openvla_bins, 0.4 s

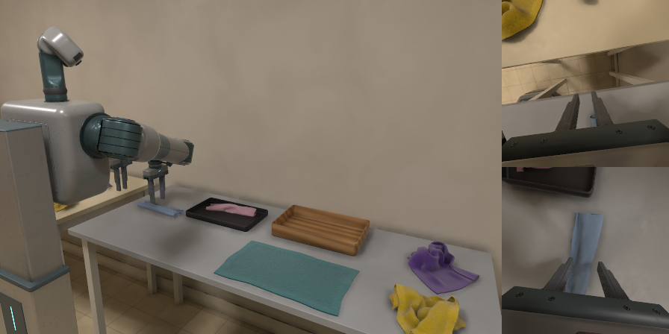R -468 160 1813, -1 96 28, -49 24 -84, 60. L -679 108 1899, -1 96 28, 50 -23 84, 29. Base. Camera 1532, 1 -96 -28

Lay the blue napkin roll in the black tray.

128 139 131 128 134 130 120 128 128 128 128 128 128 59 128 128 128
